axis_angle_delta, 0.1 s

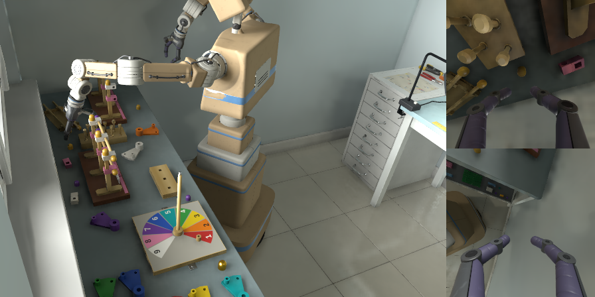R 420 -99 181, 37 -1 -93, 85 -40 34, 35, tips 0 -27 146, 0 25 146. L 496 573 73, 27 15 -95, -50 87 0, 32, tips 0 25 146, 0 -24 147. Base. Camera -584 1604 1051, 29 -76 -58, -90 -42 9

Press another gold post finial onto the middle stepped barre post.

right position: 0.0 0.0 0.0; rotation: 0.87 0.46 -0.17 0.1; gripper: 3.5; thumb: 0.0 0.0 0.0; index: 0.0 0.0 0.0
left position: -0.2 0.4 -1.2; rotation: -0.12 0.11 -0.99 0.5; gripper: 3.2; thumb: 0.0 0.0 0.0; index: 0.0 0.0 0.0
base: 0.0 0.0 0.0
